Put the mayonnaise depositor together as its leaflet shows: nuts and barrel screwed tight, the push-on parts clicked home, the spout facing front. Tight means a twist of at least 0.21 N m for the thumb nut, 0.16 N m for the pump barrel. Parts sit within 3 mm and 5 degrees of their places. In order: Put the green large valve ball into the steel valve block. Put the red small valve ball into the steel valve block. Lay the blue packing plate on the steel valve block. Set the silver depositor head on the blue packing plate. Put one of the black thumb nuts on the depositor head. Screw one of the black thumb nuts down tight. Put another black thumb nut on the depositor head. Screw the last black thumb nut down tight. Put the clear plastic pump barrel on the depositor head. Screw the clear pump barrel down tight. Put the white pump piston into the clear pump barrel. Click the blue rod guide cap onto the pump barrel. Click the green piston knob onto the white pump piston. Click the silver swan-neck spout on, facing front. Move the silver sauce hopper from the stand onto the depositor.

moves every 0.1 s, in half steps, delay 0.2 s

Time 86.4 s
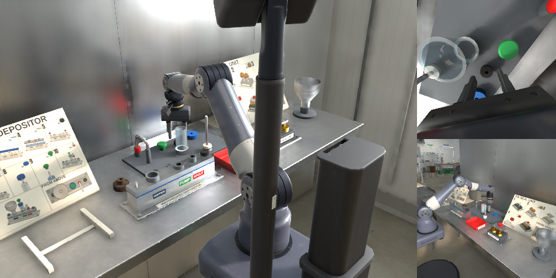C527 R465680604499600500400499505048e501596532

hold
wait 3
R501498496
hold
hold
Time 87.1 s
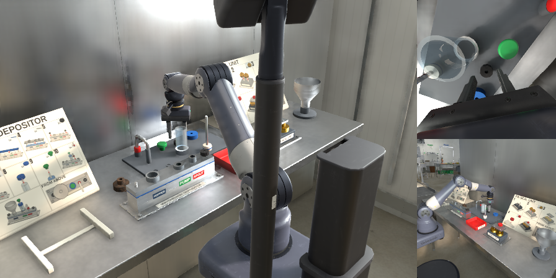C527 R465680604499600500400499506048e501596532

R502498498
hold
R502502498
R501508496
R499516496500502498500
R499522496
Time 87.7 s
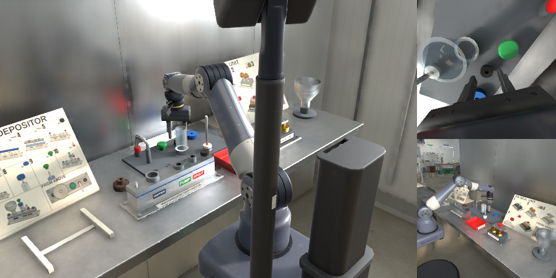C527 R465680604499600500400499506048e501596532

R501524496
R503518496
R502510498
hold
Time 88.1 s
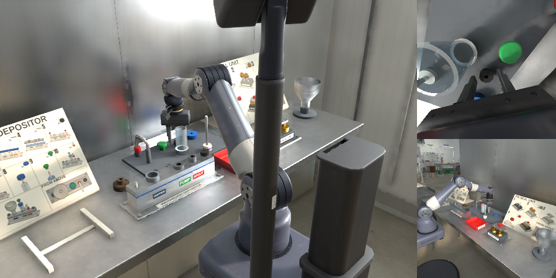C527 R465685603500600500400500507048e500598533

hold
R500498498500500500472
hold
hold
